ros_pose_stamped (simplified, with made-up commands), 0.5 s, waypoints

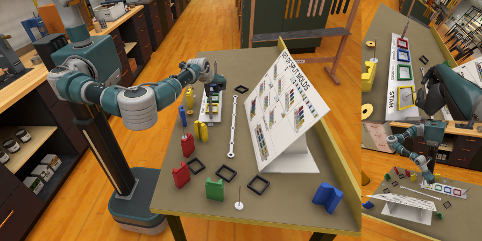R 526 124 953, -2 7 -100, 50 86 5, 6, tips 18 32 106, 18 62 108, 6 44 74, -10 40 66, -21 39 60. Base. Camera 640 -692 1481, -27 73 -62, 96 23 -14
pose: {position: {x: 0.5255, y: 0.1240, z: 0.9533}, orientation: {x: -0.260, y: -0.965, z: -0.032, w: 0.019}}
gripper: {position: 0.0060}
thumb: {thumb_x: 0.0175, thumb_y: 0.0321, thumb_z: 0.1064}
index: {index_x: 0.0181, index_y: 0.0625, index_z: 0.1080}
middle: {middle_x: 0.0063, middle_y: 0.0438, middle_z: 0.0741}
ring: {ring_x: -0.0095, ring_y: 0.0399, ring_z: 0.0658}
little: {little_x: -0.0210, little_y: 0.0391, little_z: 0.0596}
base: {forward: 0.0000, left: 0.0000, turn_left: 0.000}

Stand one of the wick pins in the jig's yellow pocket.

pose: {position: {x: 0.5271, y: 0.1249, z: 0.9538}, orientation: {x: -0.260, y: -0.965, z: -0.032, w: 0.019}}
gripper: {position: 0.0000}
thumb: {thumb_x: 0.0175, thumb_y: 0.0371, thumb_z: 0.1064}
index: {index_x: 0.0181, index_y: 0.0575, index_z: 0.1080}
middle: {middle_x: 0.0063, middle_y: 0.0439, middle_z: 0.0742}
ring: {ring_x: -0.0096, ring_y: 0.0399, ring_z: 0.0658}
little: {little_x: -0.0216, little_y: 0.0392, little_z: 0.0591}
